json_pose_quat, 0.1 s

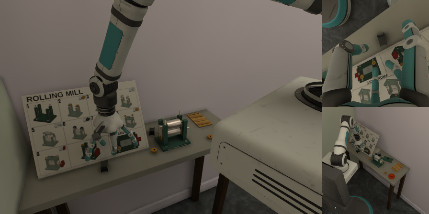R 607 190 903, 5 1 -100, 98 -18 5, 56, tips 0 -39 146, 90 -30 145, 20 28 147, -20 28 147, -89 -29 145. Base. Camera 45 405 1364, 68 -57 -46, -64 -77 0
{"arm": {"position": [0.607, 0.190, 0.903], "rotation": [0.012, 0.769, 0.639, 0.024], "gripper": 0.056, "thumb": [0.000, -0.039, 0.146], "index": [0.090, -0.030, 0.145], "middle": [0.020, 0.028, 0.147], "ring": [-0.020, 0.028, 0.147], "little": [-0.089, -0.029, 0.145]}, "base": [0.000, 0.000, 0.000]}

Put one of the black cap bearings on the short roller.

{"arm": {"position": [0.611, 0.217, 0.877], "rotation": [0.001, 0.766, 0.642, 0.007], "ring": [-0.021, 0.028, 0.147], "little": [-0.090, -0.029, 0.145]}}
